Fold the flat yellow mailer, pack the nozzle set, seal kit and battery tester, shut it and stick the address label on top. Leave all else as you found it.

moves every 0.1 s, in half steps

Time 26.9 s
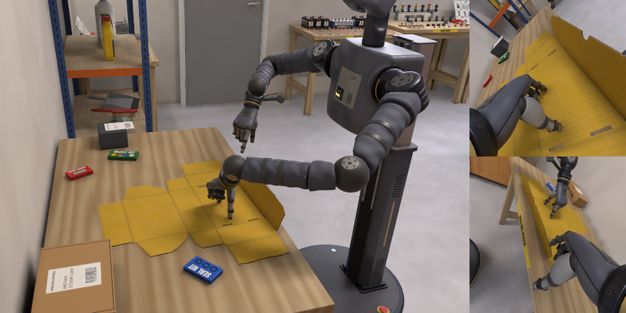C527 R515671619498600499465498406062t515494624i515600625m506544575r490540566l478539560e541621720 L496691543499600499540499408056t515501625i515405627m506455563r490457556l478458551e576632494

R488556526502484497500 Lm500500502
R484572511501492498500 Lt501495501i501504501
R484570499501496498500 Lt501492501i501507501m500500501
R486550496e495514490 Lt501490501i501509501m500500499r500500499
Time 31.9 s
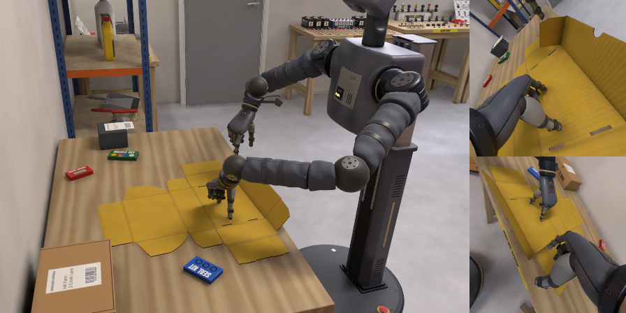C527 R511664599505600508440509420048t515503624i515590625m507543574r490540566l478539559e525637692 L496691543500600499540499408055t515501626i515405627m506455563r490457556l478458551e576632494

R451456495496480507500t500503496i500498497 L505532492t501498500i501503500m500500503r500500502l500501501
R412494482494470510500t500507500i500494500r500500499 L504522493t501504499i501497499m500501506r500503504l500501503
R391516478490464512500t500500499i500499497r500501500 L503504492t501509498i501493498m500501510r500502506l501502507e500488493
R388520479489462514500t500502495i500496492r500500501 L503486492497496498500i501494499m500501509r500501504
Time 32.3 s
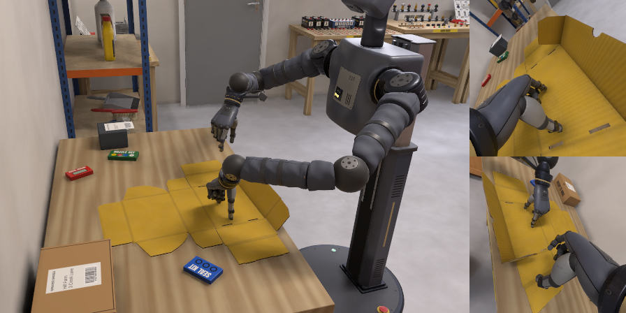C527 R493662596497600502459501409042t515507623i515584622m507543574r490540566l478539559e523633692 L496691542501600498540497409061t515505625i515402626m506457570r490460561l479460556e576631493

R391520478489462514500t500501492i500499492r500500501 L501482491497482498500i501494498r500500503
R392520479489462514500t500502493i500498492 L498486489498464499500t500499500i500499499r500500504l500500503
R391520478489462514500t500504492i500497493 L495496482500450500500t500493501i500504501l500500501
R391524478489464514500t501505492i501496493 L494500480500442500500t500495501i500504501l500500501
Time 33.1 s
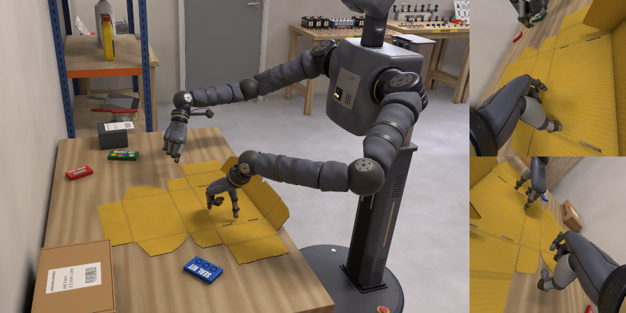C527 R453675587484597484506485401028t516517607i516577608m507543574r490540566l478539559e516634670 L495689535503600498586497449055t515501625i515405626m506457574r490460566l479461559e583629487

R488592497 L499520497500482500500t500495501i500507501m500500499r500500499
R498572499501498503500t500499499m500500501 L500524500t500488501i500514501m500500497r500500497l500500497
R500540500 L503530499t500503499i500497499m500499500r500500501l500500501e497504505
L505540496m500500501r500500501l500500501
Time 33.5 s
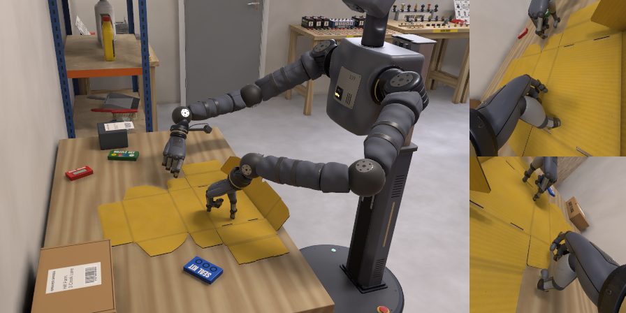C527 R451690587482597483509484402028t516517607i516577608m507543575r490540566l478539559e518639664 L494691536500600500590500456047t515495625i515410626m506456573r490460565l479461559e584631487

L506540494i500492498
R497506498500500500500 Lt500506499i500492499
L505538496i500491499
Li500491499
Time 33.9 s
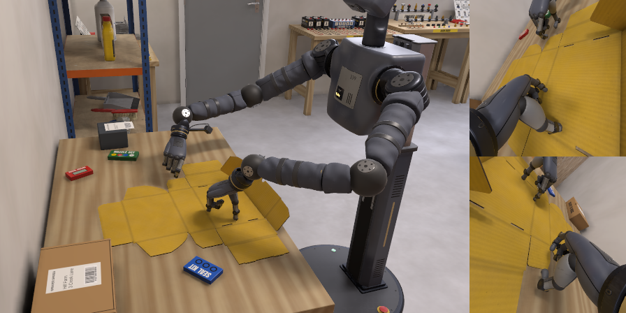C527 R452690587482597483509484402028t516517607i516577608m507543575r490540566l478539559e518639664 L494691535499600500590501456055t515502624i515408626m506457574r490460566l478461560e584631487

Li500490499
Lt499502500i500489498
hold
R493506500 Li500493498
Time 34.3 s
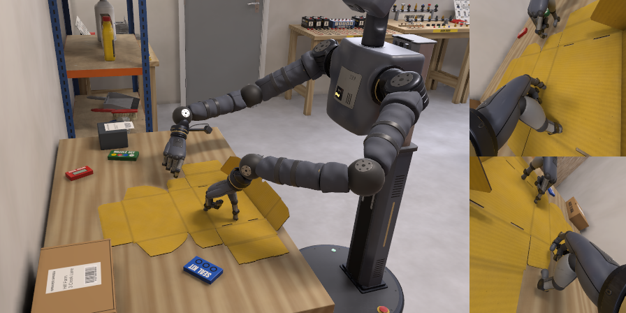C527 R451690587482597483509484402028t516517607i516577608m507543575r490540566l478539559e518639664 L493692536500600500590499456061t515504624i515400624m506457574r490460566l478461560e583631487

Li501501500
Lt500499501
Li501503501
Lt500499500i501504501
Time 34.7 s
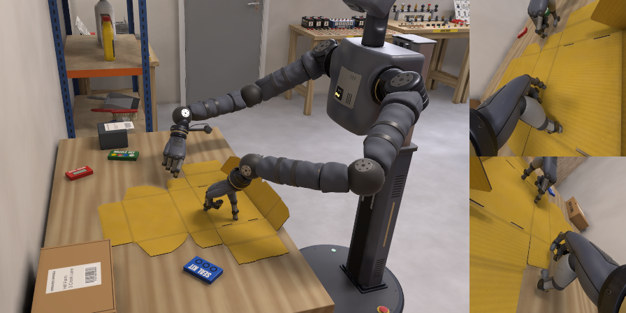C527 R451690588482597483509484402028t516517607i516577608m507543575r490540566l478539559e518639664 L493692536501600499590499456061t515504625i515400624m506457574r490460566l478461560e583630487

R498514496 Lt500498500i501504502
R499532494 Li500508502
R502538494r500500501 Lt500492501i500513502m500500498r500500498l500500498
R500526493 Lt500488502i500518502m500500497r500500497l501500497
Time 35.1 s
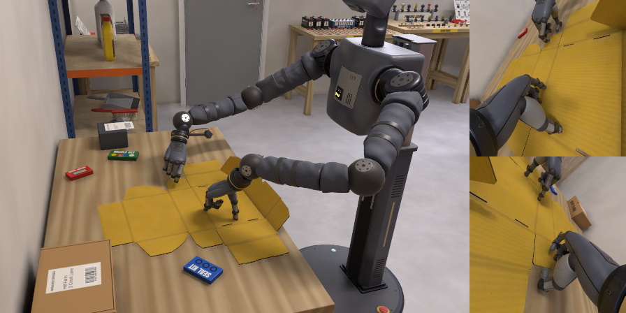C527 R452695587482597483509484402028t516517607i516577608m507543575r490540566l478539559e519640663 L493692536500600500590500456061t515504624i515400625m506456573r490460565l478461559e583631487

R499514490 Lt501486502i501518502m500500497
R500506488 Lt500487502i501517502m500500497r500500497l501499497
R501506487 Lm500500497r500500497
R501506487 Lt500486502i501518502m500500497l500500498
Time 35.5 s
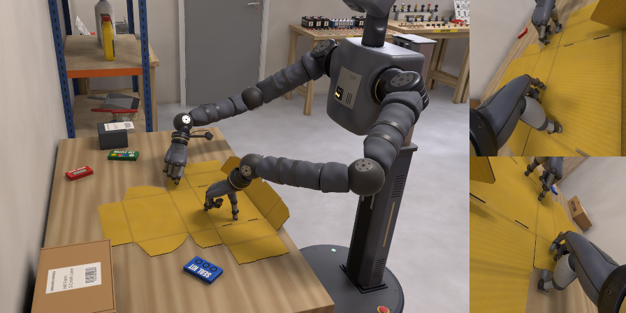C527 R452695585482597483509485402028t516516607i516577608m507543575r490540566l478539559e519641661 L493692536500600500590500456060t515504625i514401625m506456569r490460561l479460555e583631487

R501504487 Lm500500497r500500497l500500498
R501500487t501501500
R500494488e497494505 Lt501485501i502519502m500500497r500499497l500499498
R500488488 Lm500500497l500499498
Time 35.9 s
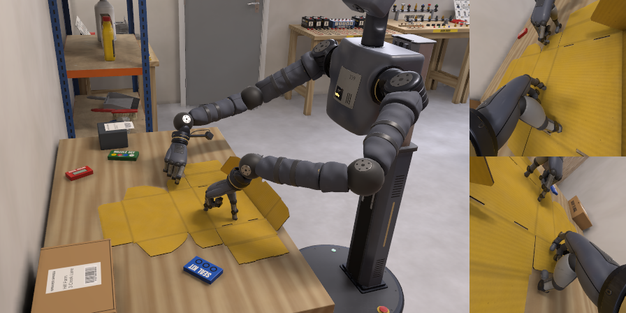C527 R453694585482597483509485402030t515515608i516577608m507543575r490540566l478539559e518640662 L493691536500600499590499456059t515503625i514402625m506456566r490459558l479459553e583631487

R500486488t502503499
R501486487t502503498 Lt500488501i501517502m500499498r499499498l500499498
R501486487t502504498 Lt500490501i501514502m500499498
R502484485 Lt500492501i501512502r499499499
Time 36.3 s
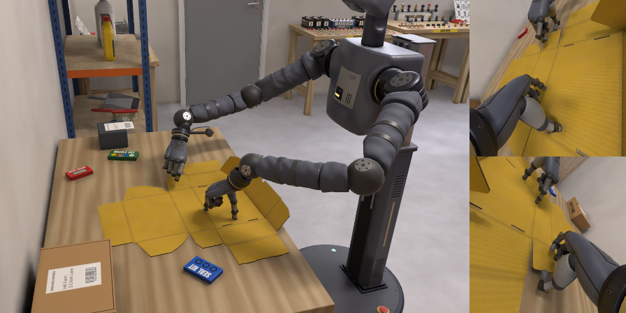C527 R453691585482597483509485402029t516515608i516577608m507543575r490540566l478539559e518639663 L493691536500600499590499456058t515502625i514402625m506455563r490458556l478458551e583631487

R505484482t502504497 Lt500494501i501510502r500499500
R506482480t502504497 Lt500495501i501509502m500500501r500499501l500500501
R505488482t502504497 Lt501496501i502508502m500500502l501501502
R502496485 Lt501494501i502509501r500500502
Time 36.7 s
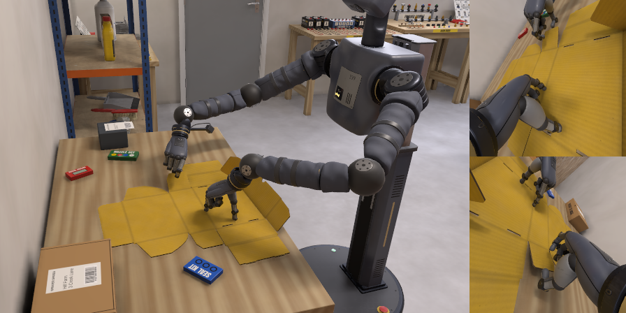C527 R453687583481597483509485402027t515518606i516577608m507543575r490540566l478539559e517638664 L493691536500600499590500457058t514503625i513403625m506455564r490457557l478458552e584631487

Lt501491501i502512501r500500501
Lt501488501i502515501r500500499l500500499
Li502514502m500500499l500499499
R505500482t502501499 Lt501492501i502510502r500499498
R506492475 Lt501494501i502508502
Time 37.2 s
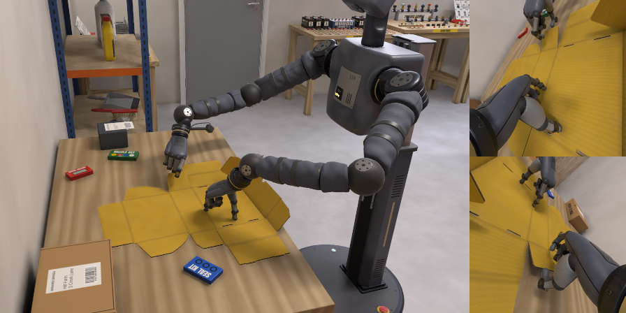C527 R453687583482597483509485402027t516518606i516577608m507543575r490540566l478539559e517638664 L493691536500600499590499457058t514503625i514403625m506455564r490457557l478458552e583631487

R508484469 Lt501496501i502507502m500500501r500500501l500501501
R510480466 Li502506501m500500503r500501502l500501502
R511478460t503501499 Li502507502r500501503
R515480455 Lt501491501i502511502m500500501r500501501
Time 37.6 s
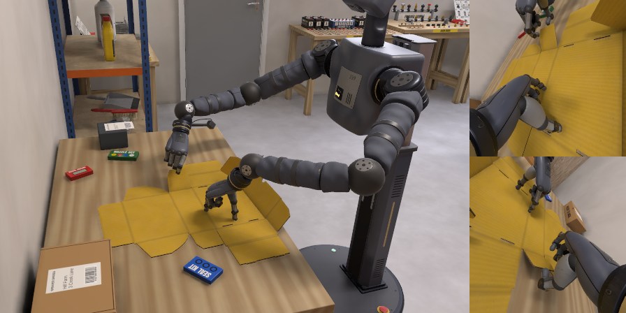C527 R455681579482597483509485402027t516518606i516577608m507543575r490540566l478539559e516636663 L493691536500600499590499457058t514502625i514403625m506455566r490458558l478459553e583631487

R517486451 Lt501490501i502513502m500500499r500500499l501500499
R517492451t502499500 Lt501487501i502516502m500500498r500499498
R516500453t502498500 Lt501485501i502518502m500500497l500499498
R516504453t502497501 Lt501486501r500499498
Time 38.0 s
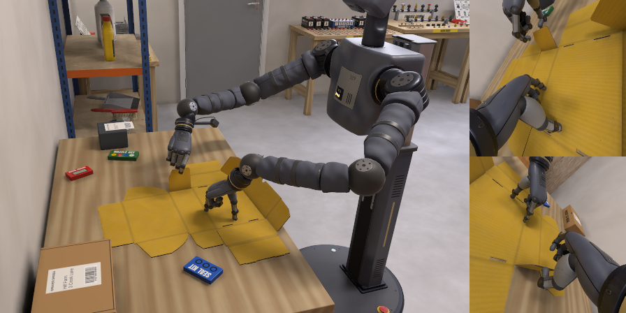C527 R458677571482597483509485402025t517520605i516577608m507543575r490540566l478539559e515635659 L493691536500600499590499457058t515502625i514403625m506455565r490458557l479459552e584631487

R515510455498504499500t502496501
R512514458498508499500t501496501 L508536495t501487501i502517501
R510520461501512498500e502504485 Li502516501
R509526463501512498500e504504483 Lt501488501
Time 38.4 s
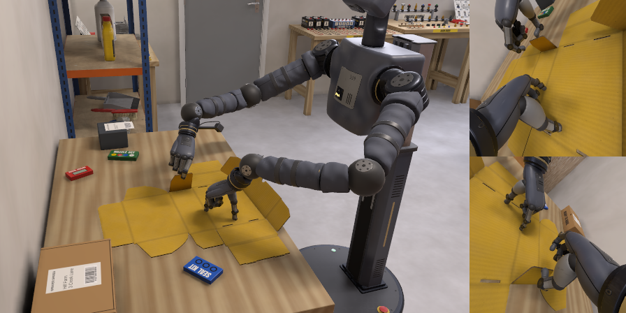C527 R462677561481597484504484401027t517518606i516577608m507543575r490540566l478539559e515636654 L493691536500600499590499457058t515502625i514403625m506455563r490457556l478458551e583631487

R508532465500512500500t501496501e507510481 Lt501489501i502513502
R506538468500510500500t501496500e510514480 Lt500493501i501510502
R506536468498508499500t500498500e510512478 Lt500495501i501508502m500500501r499500500
R504538472500508500500 Lt500496501i501506502m500500502r500501502l501501501
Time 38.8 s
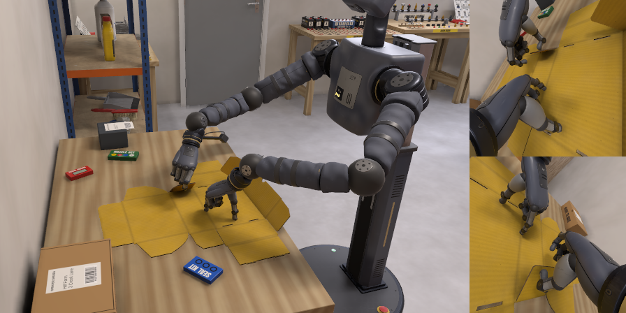C527 R464683555481597485497484401030t517515607i516577608m507543575r490540566l478539559e517638650 L493691536500600499590500457058t514502625i514403625m506455563r490457556l478458551e583631487

R503538476500506500500t499500499 Lt501497500m500500503r500501503l501501502
R502538482500504500500t499501499 Lt501493501i502509501
R500534488 Lt501488501i502514501m500500501r500500501
R500530493t499501499 Lt501485501i502517501m500500499r500499499l500500499
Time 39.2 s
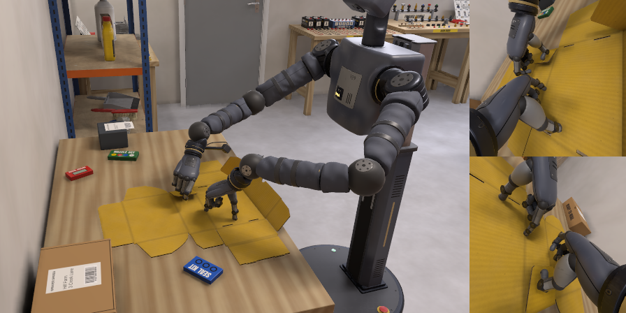C527 R465690551480597486494484401029t516516607i516577608m507543575r490540566l478539559e519640646 L493691536500600499590500457058t515503625i514403625m506455566r490458559l479459553e583630487

R497510498 Lt501487502i502515502m500500498r500499498l500499498
R493480503 Lt501490501i502512502
R490460512500498500500 Lt501494501i502509502m500500498
R488456519500494500500 Li501507501m500500499
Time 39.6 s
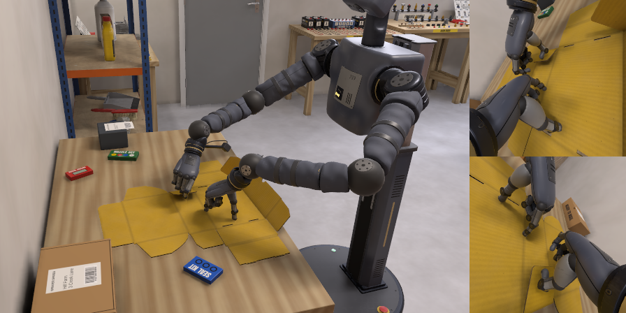C527 R465687552480597486494484401028t516517607i516577608m507543575r490540566l478539559e518639647 L493691536500600499590500457057t515501625i514404625m506455564r490457557l478458551e583630487

R487462525500492500500 Lt500496500m500500501r500500501l500501501
R486468529501490498500
R486474534501488498500 Lt500496501m500500502r500501501
R484478537500486500500 Lt501497501i502506502m500500502r500501501l501500501
